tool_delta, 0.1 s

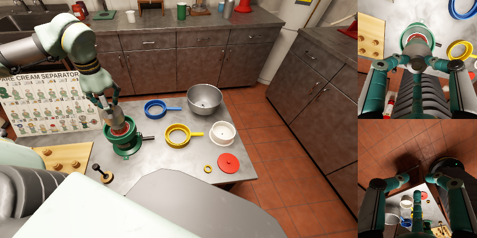R 558 342 198, 0 100 0, -77 0 -64, 37, tips 0 -27 147, 23 13 146, -23 13 146. L -253 387 383, 0 100 0, 58 0 81, 32, tips 0 24 146, 22 -13 145, -20 -12 145. Base. Head 24 50. Camera 1412, 0 77 64, 100 0 0

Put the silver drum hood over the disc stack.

R500500500500500500501t500499500i500500500m500500500 L500500540500500500485t500481491i476514486m523513487 B500500500
